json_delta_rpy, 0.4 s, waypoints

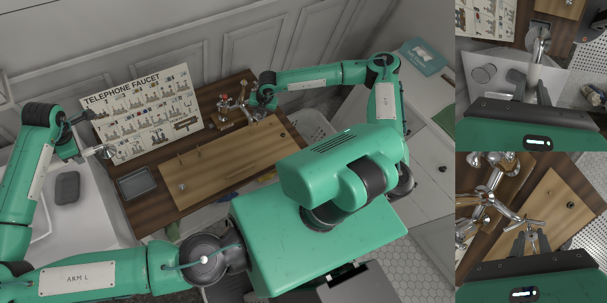R 568 -179 144, 0 1 -100, -56 -83 0, 27. L 506 498 342, 0 0 -100, -99 -13 0, 23. Base. Camera -6 270 1141, 41 -23 -88, -38 -92 7

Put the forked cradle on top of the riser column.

{"right": {"position": {"x": 56.4, "y": 13.7, "z": 78.6}, "rotation": {"roll": -0.2, "pitch": 0.2, "yaw": -28.6}, "grip": 0.00}, "left": {"position": {"x": 0.3, "y": -0.2, "z": 1.4}, "rotation": {"roll": -0.1, "pitch": -0.1, "yaw": 0.0}, "grip": 0.00}}
